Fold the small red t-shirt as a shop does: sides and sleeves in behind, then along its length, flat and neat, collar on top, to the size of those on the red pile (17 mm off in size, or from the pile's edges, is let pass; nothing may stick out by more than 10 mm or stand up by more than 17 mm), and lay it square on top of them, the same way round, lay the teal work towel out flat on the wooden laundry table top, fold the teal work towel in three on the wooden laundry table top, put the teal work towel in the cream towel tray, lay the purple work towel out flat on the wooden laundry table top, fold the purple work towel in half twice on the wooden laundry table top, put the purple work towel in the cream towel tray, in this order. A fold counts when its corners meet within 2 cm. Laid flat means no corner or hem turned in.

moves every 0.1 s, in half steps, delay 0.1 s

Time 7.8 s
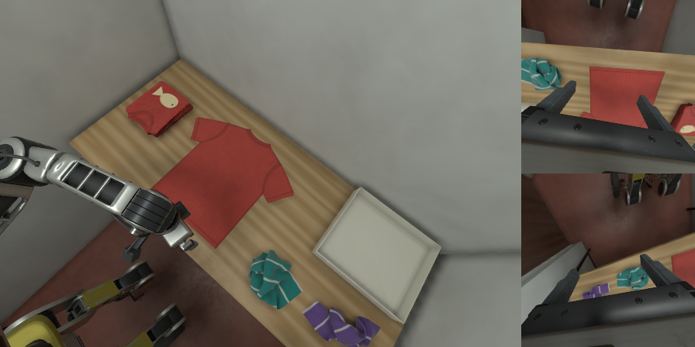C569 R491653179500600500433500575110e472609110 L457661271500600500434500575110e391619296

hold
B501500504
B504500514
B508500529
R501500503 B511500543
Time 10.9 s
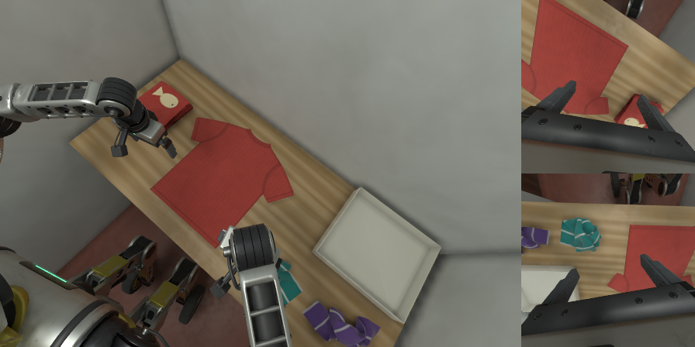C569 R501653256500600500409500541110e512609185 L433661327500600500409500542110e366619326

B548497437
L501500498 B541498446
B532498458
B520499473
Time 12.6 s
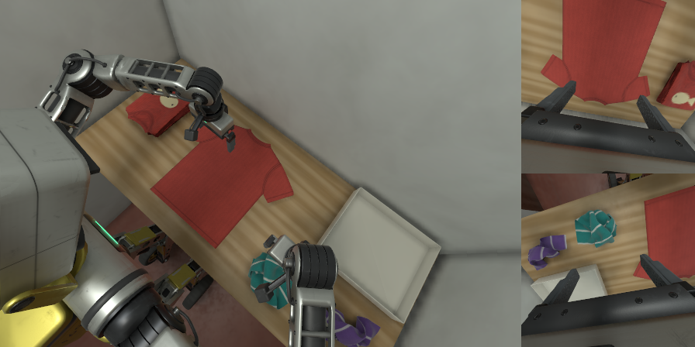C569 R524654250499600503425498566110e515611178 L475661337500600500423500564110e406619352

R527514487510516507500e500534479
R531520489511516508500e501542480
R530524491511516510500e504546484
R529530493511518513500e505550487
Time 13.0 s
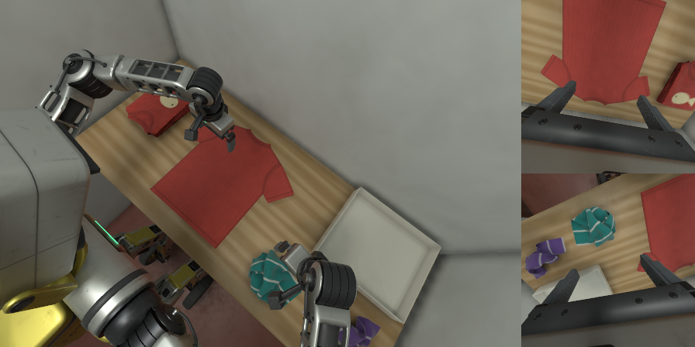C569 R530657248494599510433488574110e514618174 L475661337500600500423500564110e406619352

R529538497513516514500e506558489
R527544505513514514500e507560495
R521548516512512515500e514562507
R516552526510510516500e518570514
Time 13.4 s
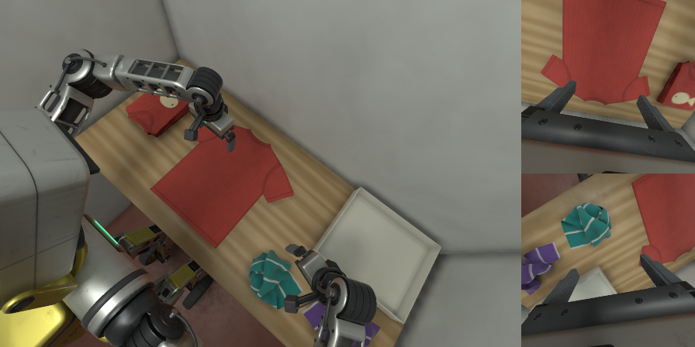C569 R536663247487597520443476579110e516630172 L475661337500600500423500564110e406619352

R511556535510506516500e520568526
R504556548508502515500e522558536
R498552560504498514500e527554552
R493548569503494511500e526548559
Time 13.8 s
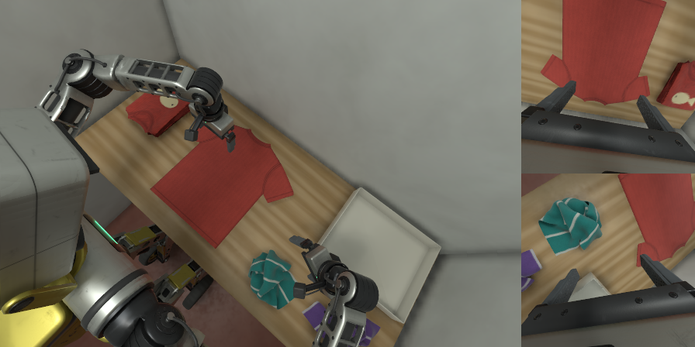C569 R539677255475592529453462580110e520645177 L475661337500600500423500564110e406619352

R488544575501490507500e526534566
R483538579498488504500e525526572
R480530582496486500500e526512579
R479524579493484496500e522504582
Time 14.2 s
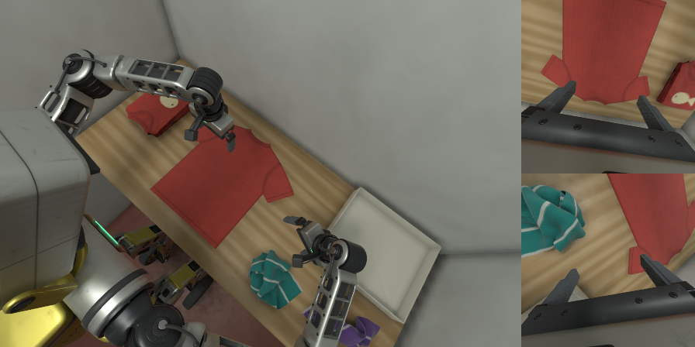C569 R536686271467590527450459576110e526653192 L475661337500600500423500564110e406619352

R482516577491484491500e519492580
R483512570491484486500e515482578
R487506563490486484500e512472572
R490500558490486481500e508468570
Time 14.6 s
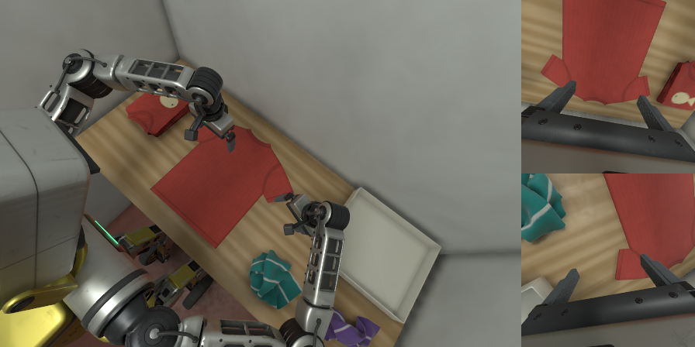C569 R532690288470594517439467572110e530652210 L475661337500600500423500564110e406619352

R495494552491488479500e504468565
R500492543491490479500e501462555
R504490536492490480500e499460549
R507488531492492480500e496464541
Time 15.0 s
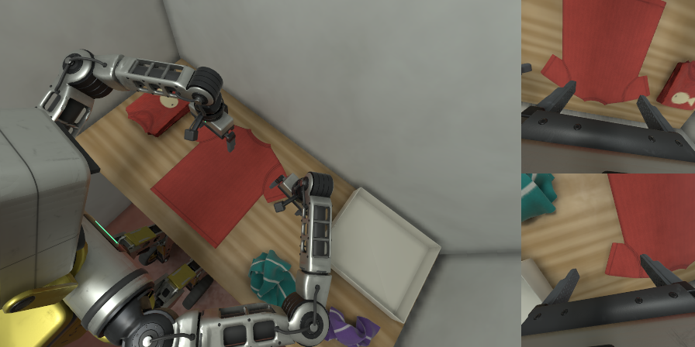C569 R531690298481598508429480568110e531644224 L475661337500600500423500564110e406619352

R508486524494494481500e497470537
R509488518495496484500e495476527
R509492514495498488500e495482522
R506492510497498492500e496482516
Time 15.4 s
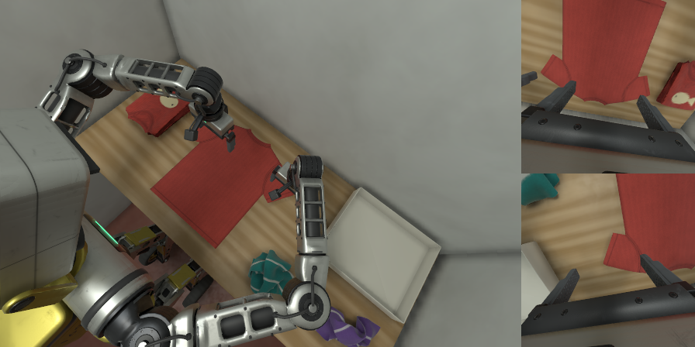C569 R532687304495600502424495565110e530637232 L475661337500600500423500564110e406619352

Re499492506
hold
R500498500500500500500
R500502500
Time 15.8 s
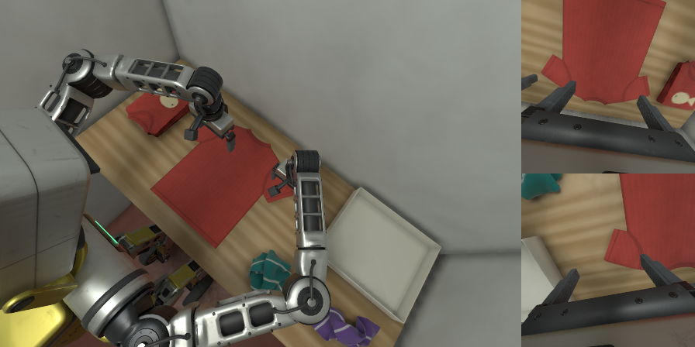C569 R533686306500600500423500564110e530635234 L475661337500600500423500564110e406619352

hold
R500502500500500500493 L500502496500500500494
R501506503 L498510478
R502510505500500500492 L496518460500500500491
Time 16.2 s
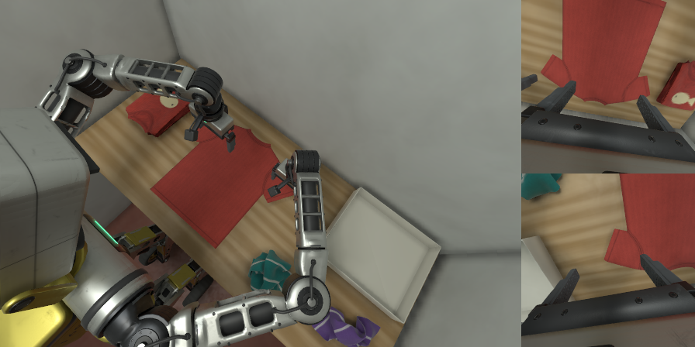C569 R533686306500600500423500564103e530635234 L475661337500600500423500564104e406619352

R502514505 L495524445
R502518505500500500490 L495530436500500500490
R503520508 L495534432
R503522511501500498489 L495538427500500500489
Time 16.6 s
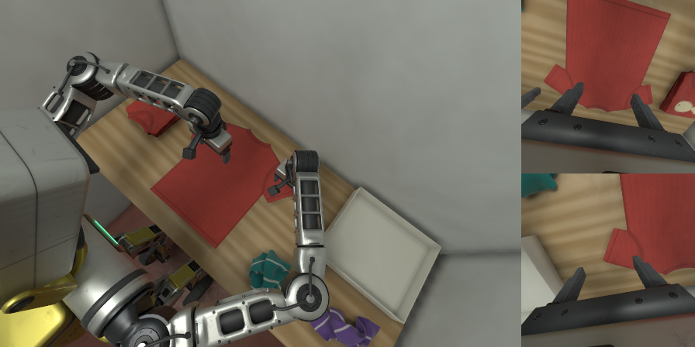C569 R534689307500600500423500564085e529637235 L474667326500600500423500564085e407621351

R502524510 L493542424
R503526508500500500490 L494546422498500499490
R504526509 L494548420
R503528511500500500491 L494552420500500500490
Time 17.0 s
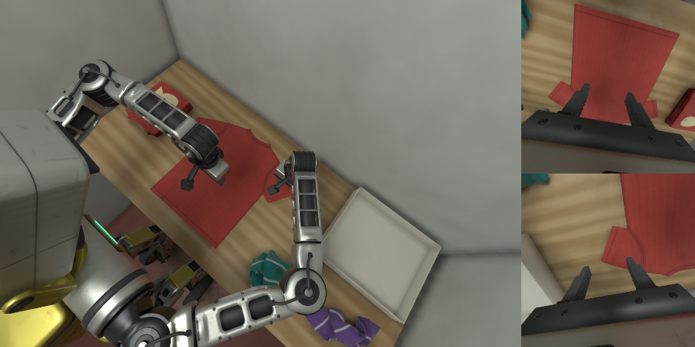C569 R534694309500600500423500564064e529639237 L473676309500600500423500564064e413624349

R502532510 L494554422
R503532508500500500494 L494556425499500502492
R503532506 L496554430
R503532506500500500496 L497556433498500499494
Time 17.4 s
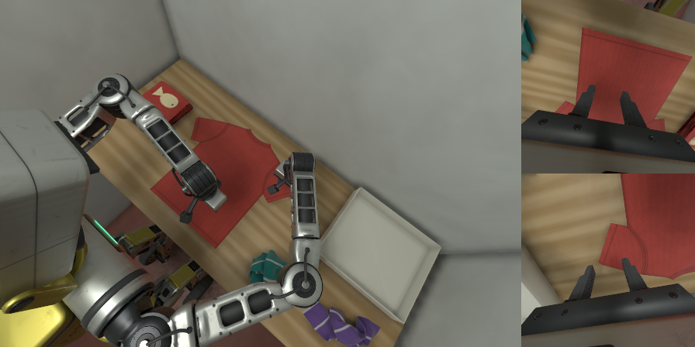C569 R535701311500600500423500564049e528642239 L472687292500600500423499564046e421629343

R501532507 L496556439
R502532505501500498497 L497556446500500500496
R503532504 L498554452
R503528504500500500500 L500550457500500500497
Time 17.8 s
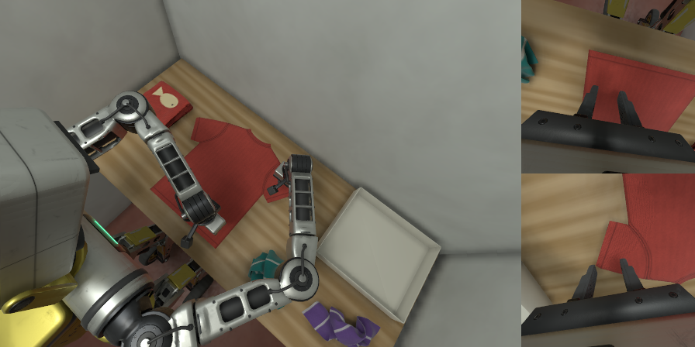C569 R535707312500600500423500564042e527645241 L471698280500600500423500564036e429635336

R502528505 L499548463
R502526505 L499546468
R501524503 L499542472
R502522501500500500497 L500538478498500499497
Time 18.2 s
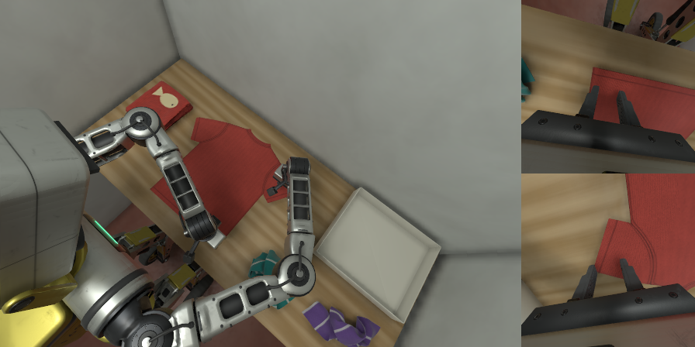C569 R536714313500600500423500564042e526648243 L471710270499600500423499564033e433641330

R502520501 L500532482
R502514501 L500526487
R500508500 L499514493
hold
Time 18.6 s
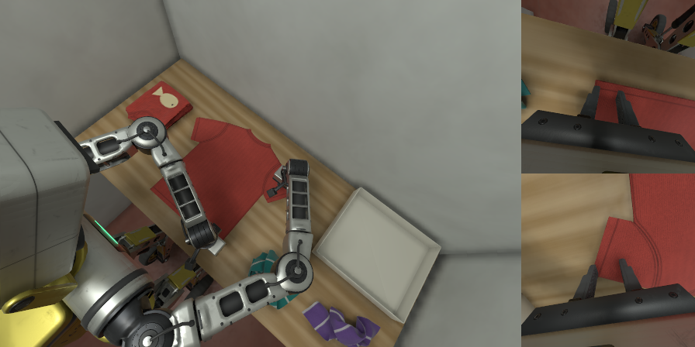C569 R536718314500600500423500564039e526650244 L471718266500600500423500564030e435645327

hold
hold
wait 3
R500502500 L500504500
R500506500 L500506500
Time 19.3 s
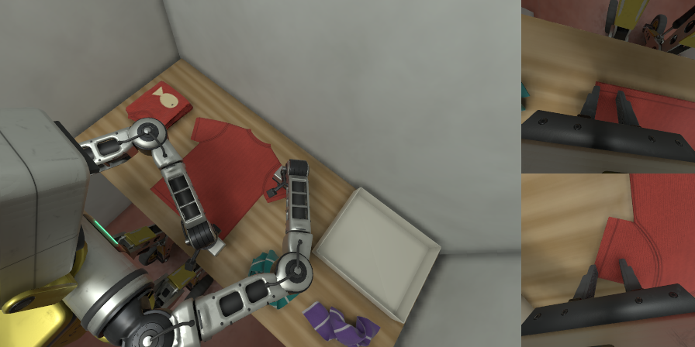C569 R536718314500600500423500564039e526650244 L471718266500600500423500564030e435645327

R500508500 L500506500
R500506500 L500504500
R500506500 L500504500
L500506500
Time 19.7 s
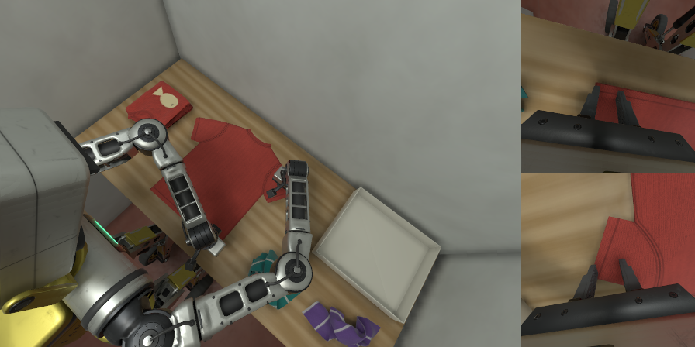C569 R536720314500600500423500564039e525651244 L471719266500600499423500564030e435646326

R500504500 L500506500
R500504500 L500506500
R500506500 L500504500
R500506500 L500504500
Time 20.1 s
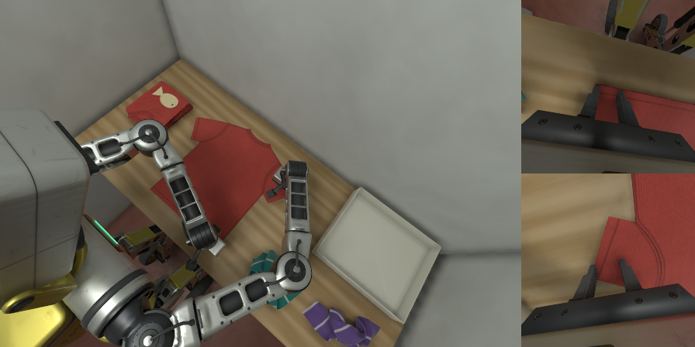C569 R536721314500600500423500564039e525651244 L471721266500600500423500564030e435647326

R500506500 L500506500
R500506500 L500506500
R500506500
hold
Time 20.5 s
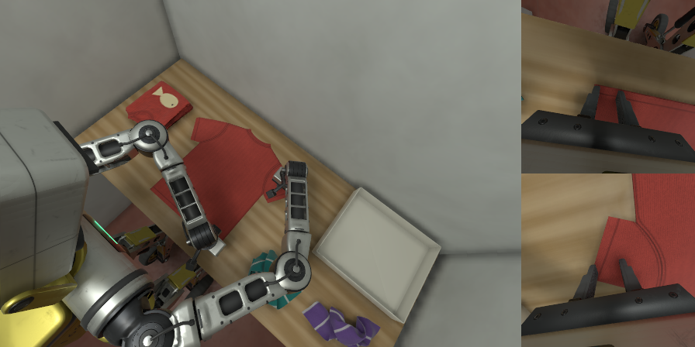C569 R536721314500600500423500564039e525651244 L471722266500600500423500564030e435647326

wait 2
L502504501
hold
L500504500
R500508500 L500506500
hold
R500506500500500500495 L500506500500500500496
R497508501 L499506502
R495508504500500500490 L498506504500500500490
R495506504 L495506504
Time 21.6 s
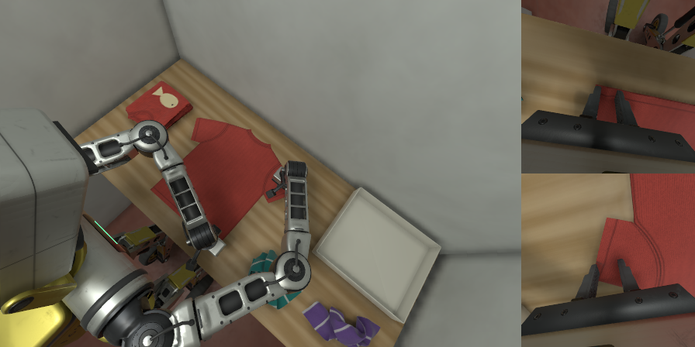C569 R536721314501600500423500564028e525651244 L470722266500600500423500564020e435647326

R495508504500500500495 L495506504500500500497
R494508503 L495506504
R494506503500500500494 L497506505500500500496
R493506505 L495506506
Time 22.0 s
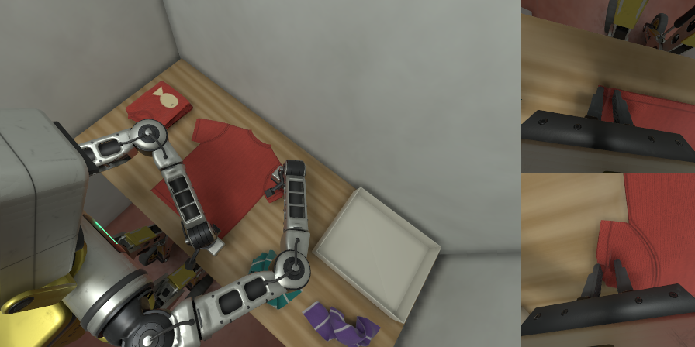C569 R535721315501600500423501564023e525652245 L470722266500600500423500564017e435647327

R493508505499498502494 L495506506500500500496
R494508503 L495506506
R494506503500500500497 L495506504502500501497
R493506505 L495506506
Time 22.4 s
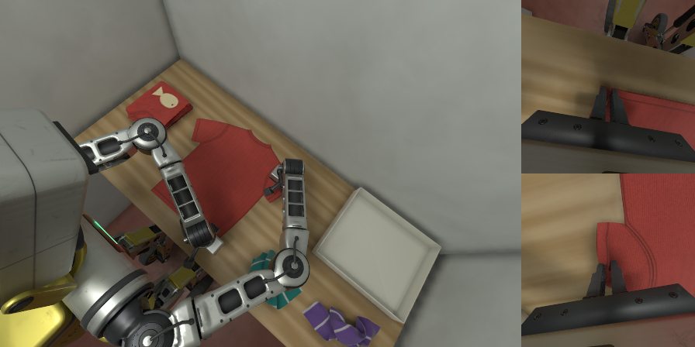C569 R534721316501600500423501563011e524652246 L469722267500600499423501564008e434647328

R493508505500500500495
L497506505
R497506501
L498506504500498500490
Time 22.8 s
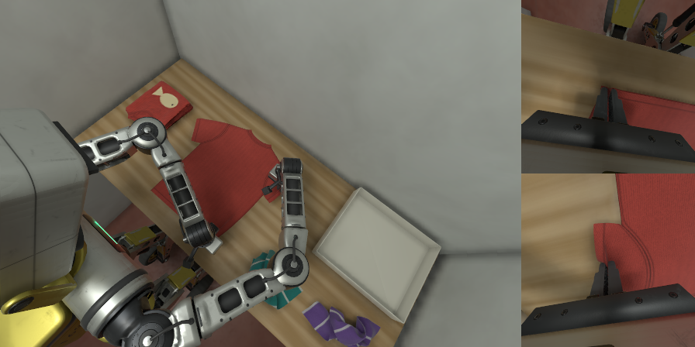C569 R533721316501600500423501564003e524652246 L468722268500600500423500564005e434647328

R497508501
hold
hold
L498508504
hold
R500510500
L498506504
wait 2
R496502503 L498504504
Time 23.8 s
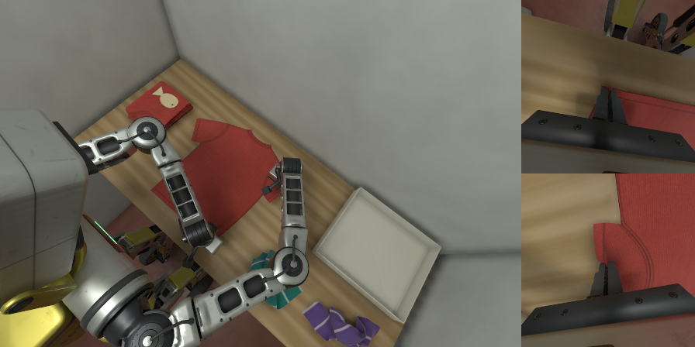C569 R533721317501600500423501564003e524652247 L468722268501600500423501563004e434647328

R494494503501500498500 L497500505500500500500
R490486506 L496498507498500499500
R492478507500500496500 L495494504497500496500
R490476511500500496500 L495492504497500496500
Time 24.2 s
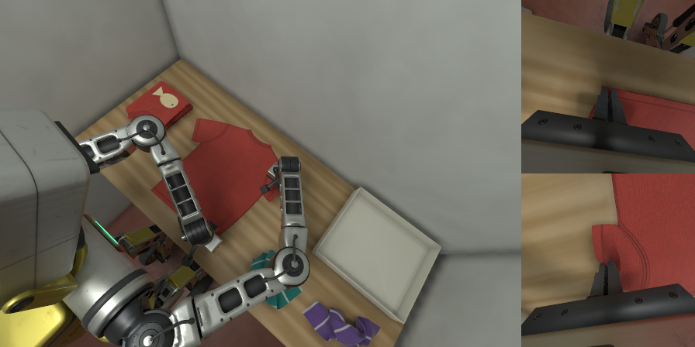C569 R531719317502600500423501564003e524651247 L468721269501600499423502563004e433647329

R487476511501500494500 L495490504496500495500
R485474512501500494500 L495490504496500495500
R485472512500498491500 L495490504497500494500
R481474515500498491500 L493492505495500493500
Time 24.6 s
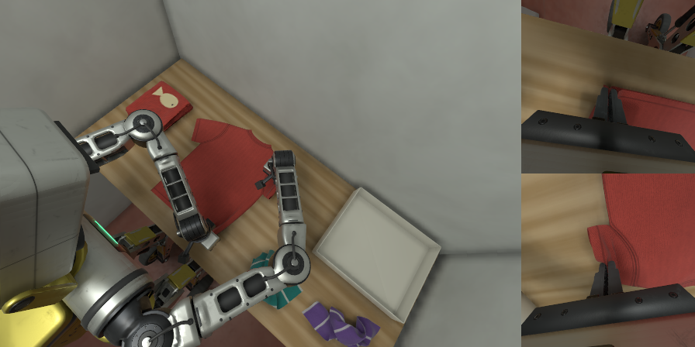C569 R528714320507600501423505564003e524648248 L467719270505600496423506563004e431646333

R477474517500500491500 L492492507493500492500
R476474519501500489500 L491492509493500492500
R475472521499498488500 L491492509491500491500
R471470525500498487500 L491492509490500488500
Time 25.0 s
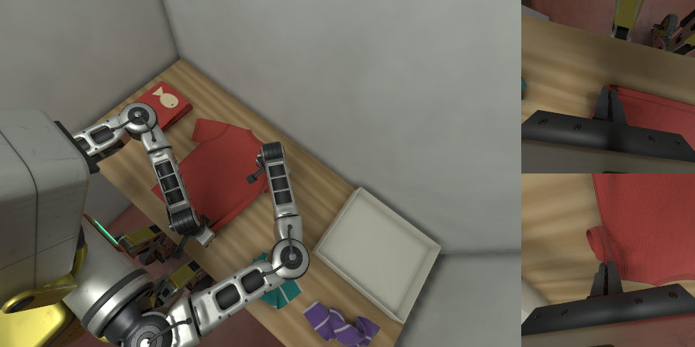C569 R524708324515599502423510563003e523645251 L465717271511599491424514563004e427645337

R467472528499498484500 L488492510490500488500
R464472531499498484500 L485492510489500487500
R461476531499498484500 L485492510487500486500
R460480533500498482500 L487494511488500485500
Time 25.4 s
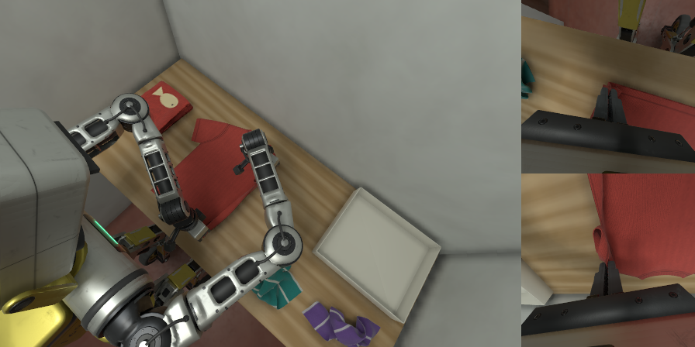C569 R517702329524597502424518562003e519641258 L463716273519597485425525562004e420645344

R461488531499498481500 L487496511488500485500
R461498531499496481500 L485500510486500484500
R463504532499496481500 L488502510486500484500
R463512532497496480500 L488502510486500484500
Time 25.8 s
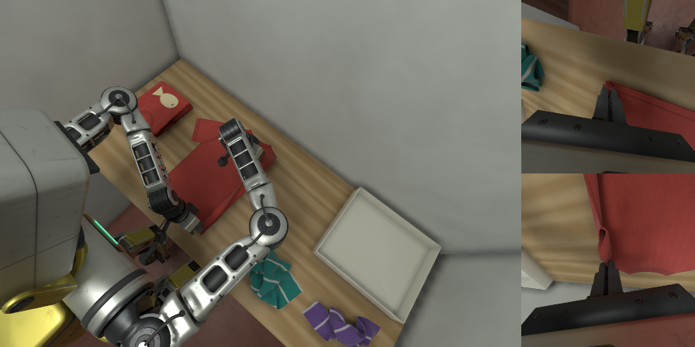C569 R508700337539592502426530560003e512639268 L459715276532591474430541558004e410648351

R464516531497496480500 L488504510484502483500
R465520529499496481500 L488504510484500483500
R468522526499496481500 L491504509488500485500
R473522522498496483500 L493506505490500485500
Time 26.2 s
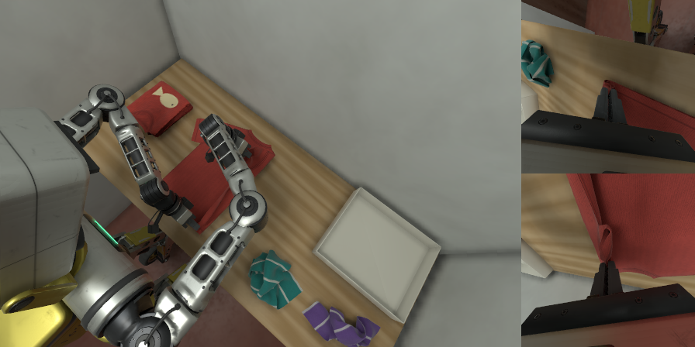C569 R500703343552586501430542558003e501641277 L457715278543583464436555553004e397653356

R476520519499496486500 L493506505489500487500
R479522518498496487500 L493504505490500488500
R480524517498496490500 L495504504492500489500
R482524513498496490500 L495506504493500492500
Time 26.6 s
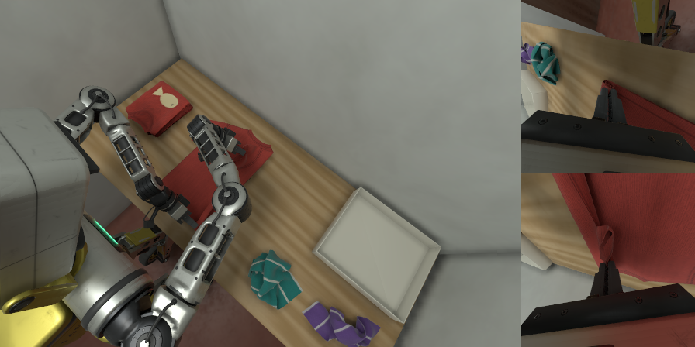C569 R495707347560580501433549555003e491644283 L456716279549577459441564549004e387657358

R485522512498496490500 L495506504493500492500
R487524511497498492500 L496506503495500493500
R488522510499498493500 L496506503494500495500
R492522507499498493500 L497504501496500495500
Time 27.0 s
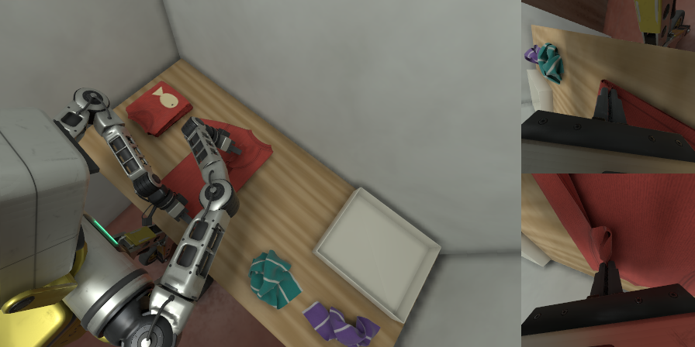C569 R492713350565576501436555553003e482649286 L455718280554571455445570546004e381660359

R492520507498498495500 L497504501496500495500
R493518505499498497500 L499504502496500495500
R495514504500498496500 L499504502497500496500
R496508503
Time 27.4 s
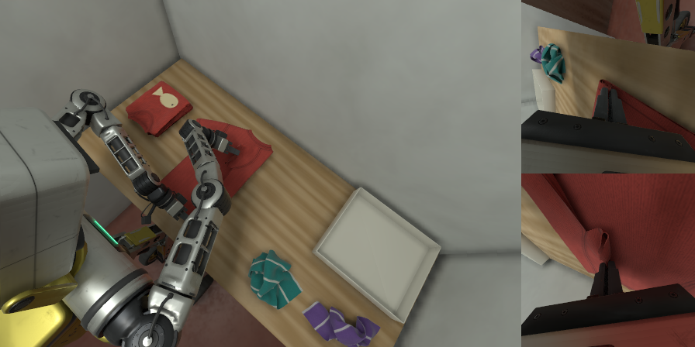C569 R490717352568573502437558552003e477652287 L454718280556568453448573543004e378662358

hold
hold
hold
R502498501500500500510 L500498500498500499510
L500496500
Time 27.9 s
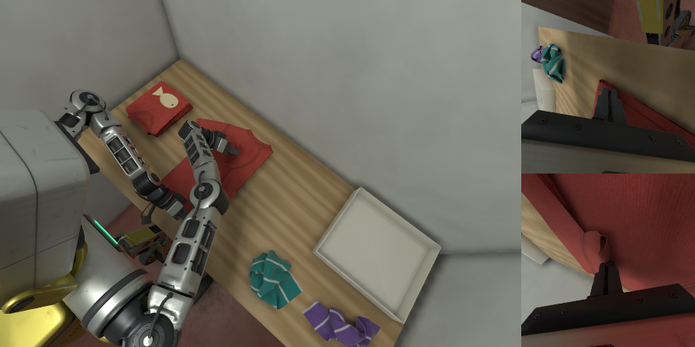C569 R490718352569572502437559551006e475653288 L454719280557568453448574543004e377662358

R500496500 L500494500500500500500
R498496499500500500504 L499494502500500500504
R500496500 L499496502500500500500
R499498502 L499498502
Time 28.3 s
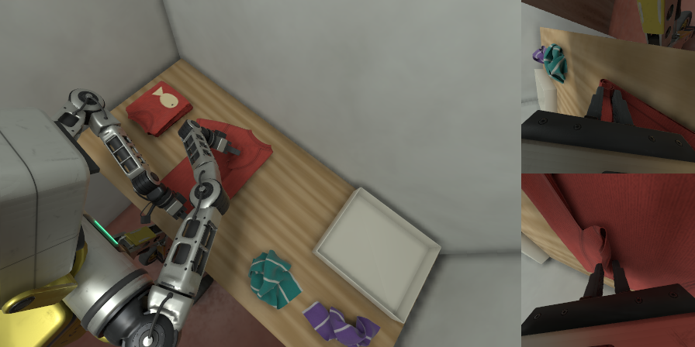C569 R489717352569572502437558551017e476653288 L454717280557567453448574543018e377662359

R496500503 L497498501
R494500503501500503500 L496498503
R492500507503500504500 L493500505502500501500
R488500510504500505500 L489502508
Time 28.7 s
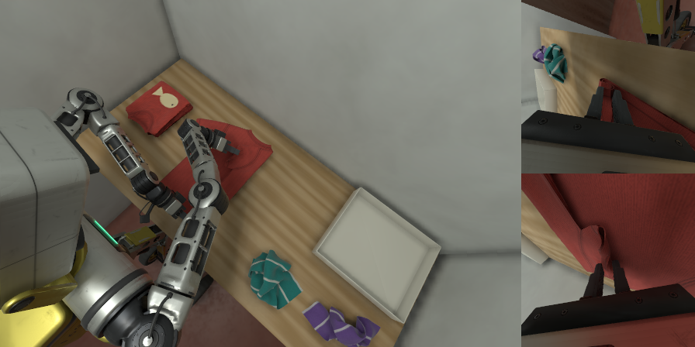C569 R489717353568573502437557552017e475653288 L453717281557567453448574543018e376661359

R482502513505500507500 L486502513503500504500
R480500517508500511500 L484500514504500505500
R479500518508500511500 L484500514504500505500
R480500517509500509500 L484500514503500506500
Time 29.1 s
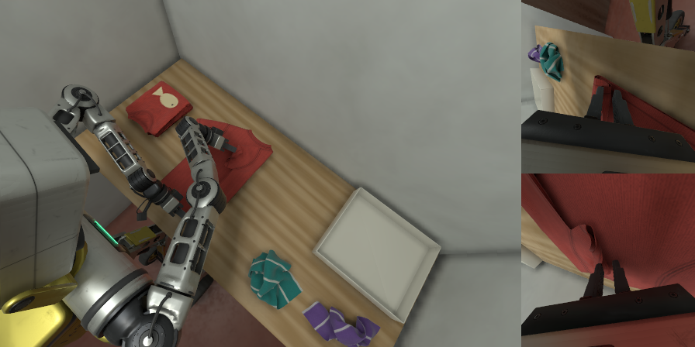C569 R485717356564577506433551554017e474652288 L450717283555570455446571545018e374659360

R477502517510500512500 L484500514505500507500e499476506
R476500519510500512500 L484500514507500508500e501476507
R475498521510500512500 L482500513507500508500e502476505
R475498521510500512500e495516497 L482498513509500509500e504476505
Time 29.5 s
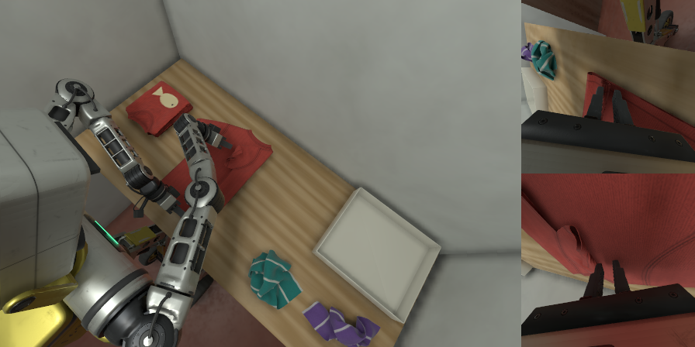C569 R481717359558581510430543557017e473652289 L447717286552574457443567547018e373654361

R482498518510500512500 L484498514510500512500e510476503
R488500510510500512500 L484496514510500512500
R493494505510500512500 L482494518510500512500
R497490501507500513503 L481492524510500515503
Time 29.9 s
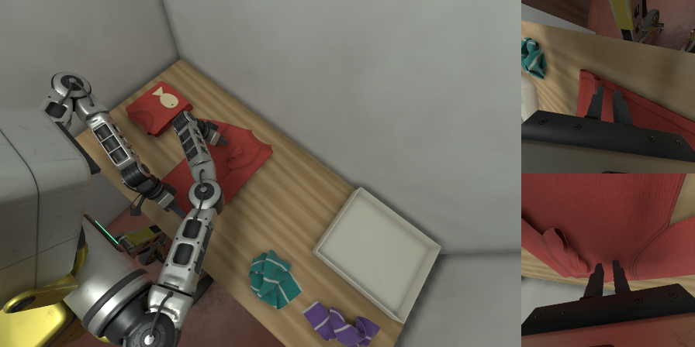C569 R476717363549585517426531560017e473654288 L443716289545581463437558552018e374649362

R500482496506502514500 L483486527510500515500
R502476492505502516500 L486480531511500513500
R504468488501502519500 L487476538511500513500
R507464488499502520505 L488472544510500515504
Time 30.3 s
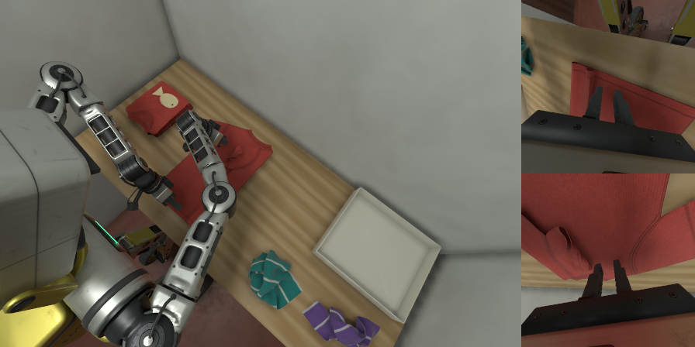C569 R476712362540590520424520562020e482652286 L439713296537588470432547556021e374641363

R509460482498502521500 L489468546512500515500
R510458481498502521500 L490468545512500515500
R509474487 L494480529
hold
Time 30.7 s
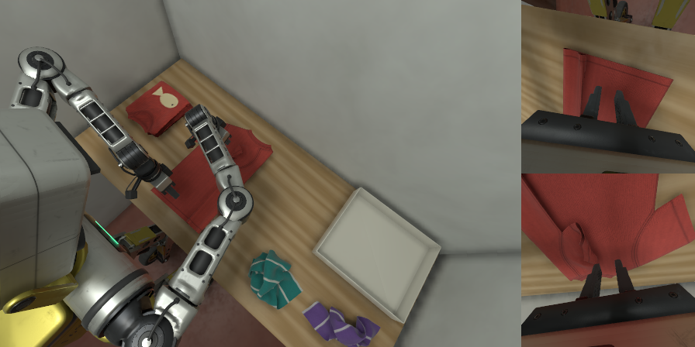C569 R478703358526595519423509563025e492648282 L437706305527594478428535559025e372629362

R498500499
R500500500
hold
hold
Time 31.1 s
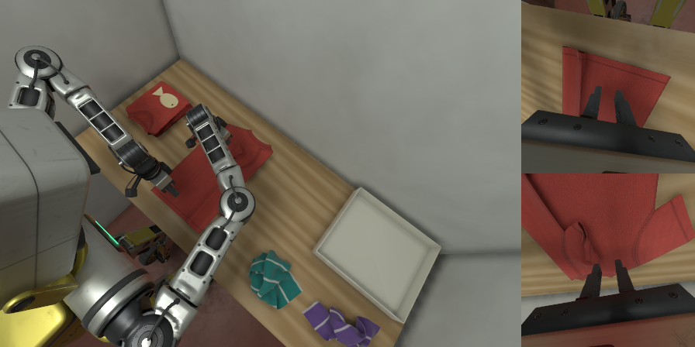C569 R479703358526595518423509563025e493648282 L437706306527594478428535559025e371629362

R512498486500500504500 L493496512504500502500e491488500
R524496472499500506497 L490494524504500505497e482482500
R534496461499500506500 L489494530503500506500
R533498459496500507500 L488494536503500506500
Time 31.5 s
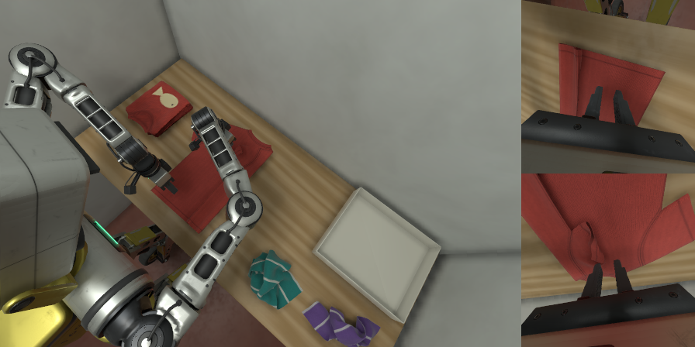C569 R481703355524595518423507563022e497647279 L435705308526594479427533560022e369627362

R536496453496502507500 L488494541505500507500
R536496449496502507495 L491492543508500506496
R534496443497500510500 L495492545507500508500
R532498440497500510500e549508446 L498494546505500507500
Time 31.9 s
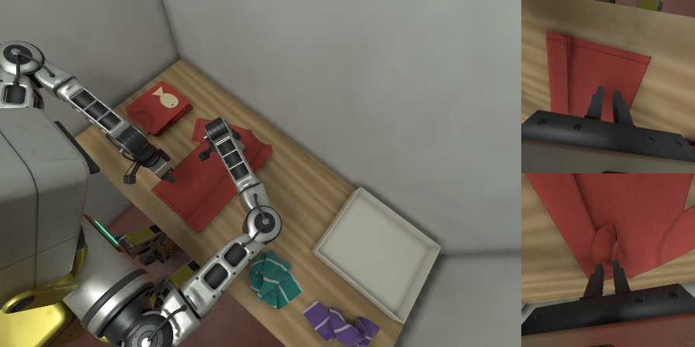C569 R490702343518597516423504564017e508648270 L433704318520597484426526561018e364625361

R528498438495500509500e541512447 L503494549507500508500
R522498437494500508495 L508494549507500508495
R513498437494500508500 L517496550507500508500
R505500439494500508497 L524498549507500508497
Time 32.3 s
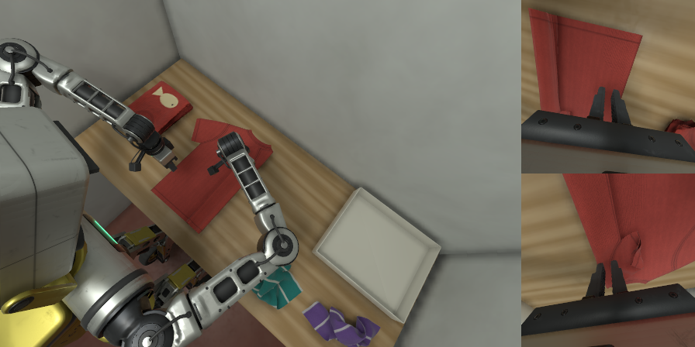C569 R495701330512598513423501563012e518649258 L434702329514598488424519562013e363623361

R494500438494500508500 L537500551507500508500
R484502435492500507500 L549502553510500507500e555492499
R471504426490500506500 L562502558511500506500e565488496
R461506419489500508500 L576502562511498506497
